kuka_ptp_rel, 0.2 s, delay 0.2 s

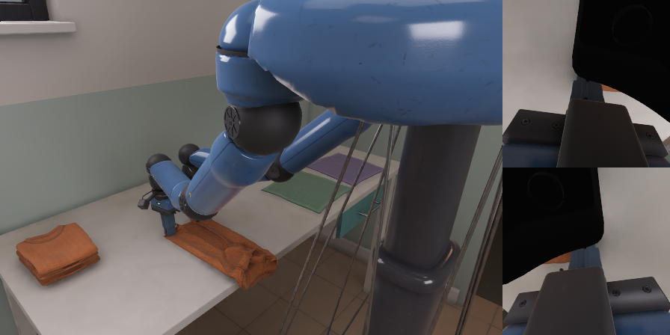R joints -15 38 53 2 -98 -76, 600 -67 816, -14 1 -99, 99 3 -14, 3. L joints -17 38 52 2 -98 -71, 596 53 815, -14 0 -99, -99 -3 14, 4. Torso joints 668. Base. Camera -268 624 1484, 61 -68 -40, -74 -68 2

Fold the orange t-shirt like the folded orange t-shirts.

R: PTP_REL {A1 -0.07, A2 -0.10, A3 0.14, A4 0.01, A5 -0.04, A6 0.08}
R: GRIP(4.6)
L: PTP_REL {A1 -0.02, A2 -0.19, A3 0.28, A4 0.01, A5 -0.10, A6 0.02}
L: GRIP(4.7)
